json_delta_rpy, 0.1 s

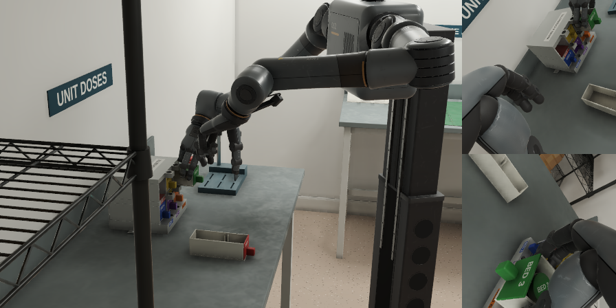R 538 -146 139, 26 -12 -96, 40 92 0, 56, tips 16 8 123, 27 80 124, 6 80 125, -14 42 56. L 522 290 310, 1 1 -100, -58 81 1, 72, tips 17 -2 124, 28 -91 125, 6 -91 124, -13 -40 66. Base. Camera 764 1594 771, -19 -93 -31, -98 20 0

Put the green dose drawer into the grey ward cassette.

{"right": {"grip": 0.62, "thumb": {"thumb_x": -0.1, "thumb_y": -1.2, "thumb_z": 0.0}, "index": {"index_x": 0.1, "index_y": 1.1, "index_z": 0.0}, "middle": {"middle_x": 0.0, "middle_y": 1.1, "middle_z": 0.0}}}
